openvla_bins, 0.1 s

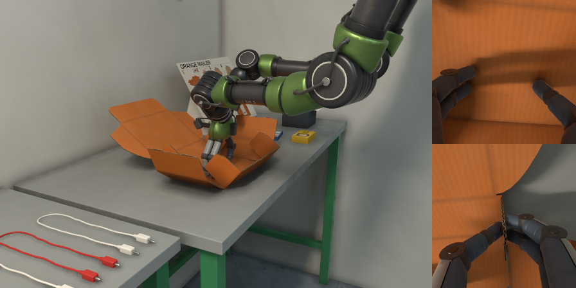R -3 -36 1261, -31 84 44, 52 -24 82, 0, tips 0 -7 145, 12 7 146, -12 8 147. L 10 65 1105, -5 95 31, 53 -23 82, 73, tips 0 45 145, 12 -43 146, -12 -48 145. Base. Camera 387, -1 -96 -28

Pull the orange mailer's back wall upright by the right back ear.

135 131 124 136 123 144 0 128 128 128 128 128 128 128 127 127 128 128 128 128 128 128 142 128 128 128 128 128 128 128 128 128 128 128 128
